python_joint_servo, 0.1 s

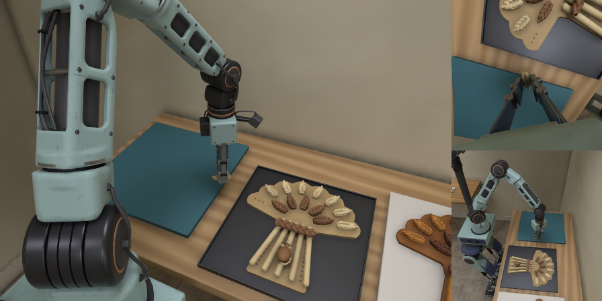R joints -27 29 -31 115 23 42 39, 468 10 84, 0 1 -100, -84 -54 -1, 21. Torso joints 385. Base. Camera -148 -301 674, 72 35 -60, 43 -90 -1
arm.servo_j([-0.473, 0.503, -0.550, 1.999, 0.397, 0.740, 0.684])
arm.gripper.move(0.021)
torso.move(0.385)
base.move(0.000, 0.000, 0.000)

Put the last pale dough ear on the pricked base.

arm.servo_j([-0.431, 0.546, -0.609, 1.988, 0.468, 0.742, 0.846])
